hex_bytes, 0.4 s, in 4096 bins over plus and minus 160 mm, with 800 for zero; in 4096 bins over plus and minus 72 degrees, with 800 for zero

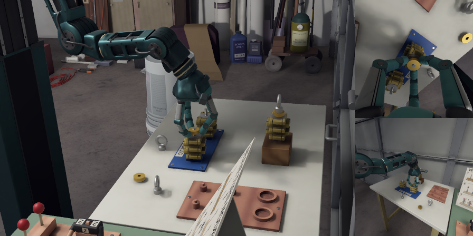R 13 554 1137, 0 100 0, -97 0 23, 28, tips 0 -23 152, 19 11 152, -19 11 152. Base. Camera 647, -2 42 91, 100 5 0

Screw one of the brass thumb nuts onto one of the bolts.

8038068037F47FE301CB3800800800800800800800800800800800800
